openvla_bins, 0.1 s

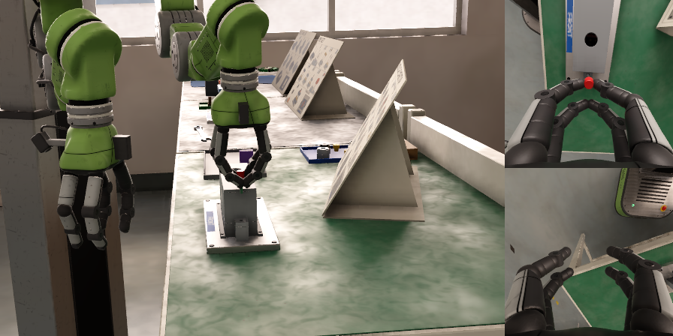R -210 86 922, 3 97 25, 26 -25 93, 52, tips 18 -34 147, 18 34 146, -18 34 147, -18 -33 146. L -17 13 1102, 2 94 35, 99 -7 13, 8, tips 18 12 146, 18 -12 146, -18 -6 146, -18 4 146. Base. Camera 412, -3 -97 -24

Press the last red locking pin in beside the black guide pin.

128 128 128 128 128 128 105 128 128 128 128 128 128 128 128 128 128 128 128 128 134 130 129 131 128 0 128 128 128 128 128 128 128 128 128 128 128 128 128 128 128
